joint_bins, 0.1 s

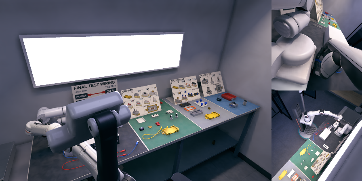R joints -10 59 51 -71 106 107, 779 -38 19, 20 -14 -97, -47 -88 3, 0, tips 22 52 153, 26 82 157, 9 64 89, -14 60 80, -31 59 73. Torso joints 483. Base. Camera -249 291 921, 59 -68 -42, -75 -66 2

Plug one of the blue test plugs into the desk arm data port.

128 128 128 128 128 128 2 128 127 128 128 128 128 128 128 128 128 128 128 128 128 128 128 128 128 128
